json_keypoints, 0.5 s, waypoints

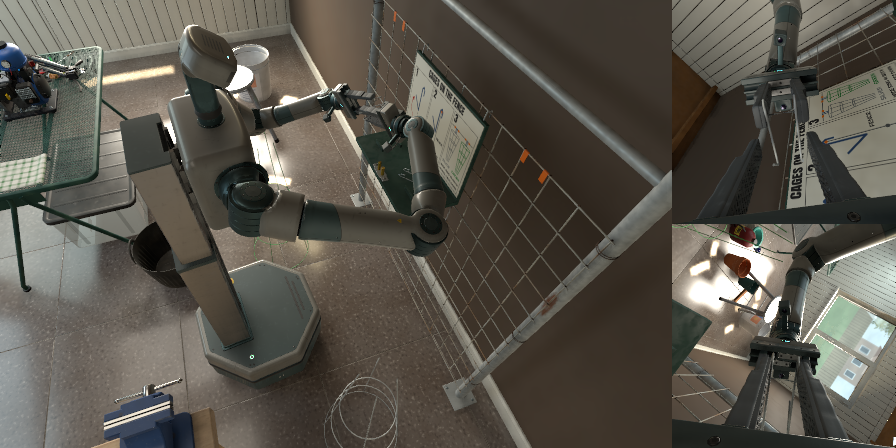R 566 112 1135, -18 92 -34, -42 24 87, 32. L 603 128 1153, 32 -86 39, 42 -24 -87, 55. Base. Camera 17 -855 1959, 25 55 -80, 92 -40 1
{"right": {"points": [586.9, 0.9, 1176.0, 576.8, 105.4, 1112.3, 554.9, 118.0, 1157.4]}, "left": {"points": [565.4, 231.8, 1105.2, 619.3, 119.1, 1119.7, 587.6, 137.4, 1185.3]}, "base": [0.0, 0.0, 0.000]}

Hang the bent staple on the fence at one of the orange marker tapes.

{"right": {"points": [586.8, 0.9, 1176.2, 570.0, 109.2, 1126.4, 561.5, 114.1, 1143.8]}, "left": {"points": [567.9, 223.9, 1109.0, 622.0, 111.3, 1123.5, 590.3, 129.5, 1189.1]}, "base": [-0.1, 0.1, 0.000]}
